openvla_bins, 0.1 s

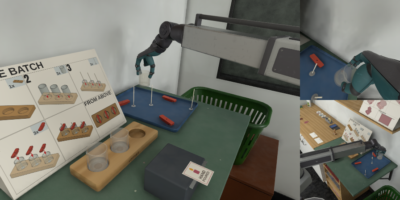R -26 -122 933, -5 90 44, -78 -31 55, 50, tips 15 15 122, 24 79 123, 6 80 123, -8 28 66, -17 30 58. Camera 426, 5 -90 -43

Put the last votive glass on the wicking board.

128 124 112 128 128 128 95 128 128 128 128 128 128 128 128 128 128 128 128 128 128 128
